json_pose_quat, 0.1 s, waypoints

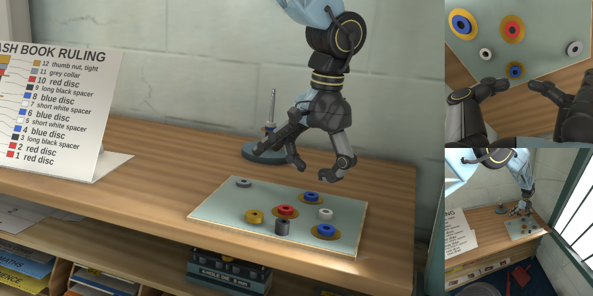R 681 -533 62, 1 5 -100, 12 99 5, 33, tips 0 -29 157, 30 125 157, 0 27 160, -30 124 157. Base. Camera -73 -927 385, 73 61 -32, 65 -76 5
{"arm": {"position": [0.681, -0.533, 0.062], "rotation": [0.002, 0.061, 0.998, 0.026], "gripper": 0.033, "thumb": [0.000, -0.029, 0.157], "index": [0.030, 0.125, 0.157], "middle": [0.000, 0.027, 0.160], "ring": [-0.030, 0.124, 0.157]}, "base": [0.000, 0.000, 0.000]}

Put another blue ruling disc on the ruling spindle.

{"arm": {"position": [0.677, -0.538, 0.049], "rotation": [0.002, 0.062, 0.998, 0.020], "ring": [-0.030, 0.124, 0.158]}}
